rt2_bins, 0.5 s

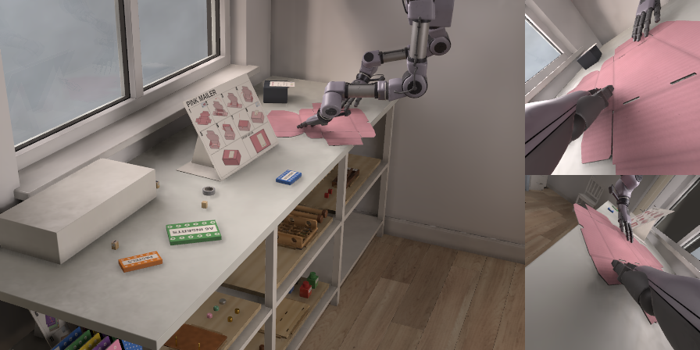R 269 -262 759, 5 4 -100, 53 85 6, 31, tips 56 104 74, 30 144 96, 5 157 97, -20 145 97, -44 120 88. L 386 144 759, 4 -4 -100, -55 83 -6, 32, tips 56 -103 74, 30 -145 95, 5 -156 97, -20 -146 96, -45 -123 84. Base. Camera 126 2822 1793, 17 -90 -41, -98 -18 1

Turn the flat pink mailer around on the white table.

0 133 117 128 128 128 139 214 128 128 128 128 126 129 128 125 130 128 128 129 128 128 128 113 127 128 127 128 126 210 128 128 128 127 130 130 128 130 131 128 129 129 128 128 128 128 128 128
